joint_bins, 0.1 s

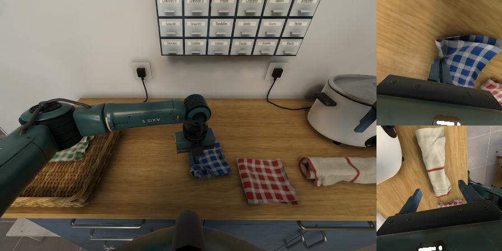R joints 114 85 -104 100 -86 99 -75, 386 -478 1056, 0 0 -100, -100 0 0, 90. L joints 79 11 -90 90 -102 88 -91, 434 -17 915, 1 1 -100, 17 -98 -1, 5. Torso joints 423. Base. Head 0 42. Camera 113 0 1358, 74 0 -67, 0 -100 0

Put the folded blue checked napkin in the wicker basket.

128 128 128 128 128 128 128 209 128 127 128 127 128 128 128 16 128 128 128 128 128 128
